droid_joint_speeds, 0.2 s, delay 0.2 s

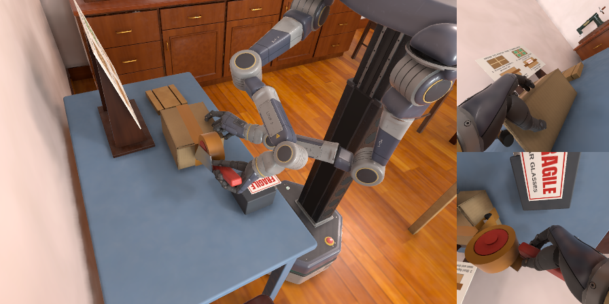R joints -22 68 -94 56 33 -100 -49, 509 31 164, 71 -69 -12, -1 16 -99, 14, tips 19 25 128, 22 60 126, 7 50 121, -8 31 106, -21 31 95. L joints -13 4 -40 78 -22 1 23, 395 -208 97, 43 -56 -70, -41 57 -71, 80, tips 15 1 124, 23 -94 126, 6 -94 125, -10 -40 66, -22 -40 59. Torso joints 628. Base. Camera 772 525 825, -36 -60 -72, -89 45 7

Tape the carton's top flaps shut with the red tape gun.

[0.58, 0.05, 0.11, 0.78, -0.03, 0.02, 0.17, 0.99, 0.000, 0.000, 0.000, 0.000, 0.000, 0.000, 0.000, 0.000, 0.000, 0.000, 0.000, 0.000, 0.000, 0.000, 0.000, 0.06, 0.00, -0.06, 0.00, -0.02, 0.00, 0.02, 0.17, 0.000, 0.000, 0.000, 0.000, 0.000, 0.000, 0.000, 0.000, 0.000, 0.000, 0.000, 0.000, 0.000, 0.000, 0.000, 0.000, 0.000, 0.000, 0.00]
